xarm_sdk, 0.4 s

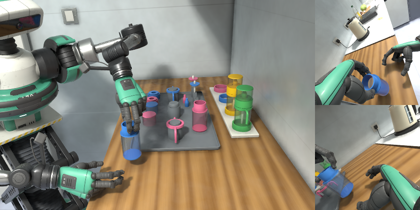R 549 23 47, -2 94 -34, 100 3 0, 74, tips 15 2 124, 24 91 125, 6 92 125, -10 40 66, -21 39 60. L 540 120 148, 1 0 -100, -93 38 -1, 38, tips 15 -21 124, 24 -74 125, 6 -74 125, -10 -42 56, -22 -42 51. Base. Camera 1083 -321 516, -63 66 -41, 74 67 -5
right.set_servo_cartesian([548.6, 22.5, 46.6, 179.4, -70.2, 92.0])
right.set_gripper_position(655)
right.move_thumb(15.1, 2.3, 124.2)
right.move_index(23.9, 90.9, 125.3)
right.move_middle(6.0, 91.6, 125.5)
right.move_ring(-9.6, 40.1, 65.8)
right.move_little(-21.1, 38.8, 59.8)
left.set_servo_cartesian([539.7, 120.0, 148.2, -179.7, 0.0, -112.3])
left.set_gripper_position(335)
left.move_thumb(14.8, -21.0, 124.3)
left.move_index(23.9, -73.8, 125.2)
left.move_middle(5.7, -73.8, 125.2)
left.move_ring(-9.9, -42.0, 56.3)
left.move_little(-21.7, -41.7, 51.2)
base.move(0.0, 0.0, 0.0)

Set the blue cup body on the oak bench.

right.set_servo_cartesian([548.6, 22.8, 46.6, 179.4, -70.2, 92.0])
right.move_thumb(15.3, 2.6, 124.2)
right.move_index(23.9, 90.7, 125.2)
right.move_middle(6.0, 91.3, 125.5)
right.move_ring(-9.6, 40.1, 65.5)
right.move_little(-21.0, 38.6, 59.9)
left.set_servo_cartesian([537.9, 115.3, 108.9, -179.6, -0.2, -112.4])
left.set_gripper_position(203)
left.move_thumb(16.8, -39.1, 120.3)
left.move_index(22.8, -64.9, 124.0)
left.move_middle(6.4, -65.0, 122.9)
left.move_ring(-10.4, -41.5, 56.8)
left.move_little(-21.1, -40.8, 51.8)
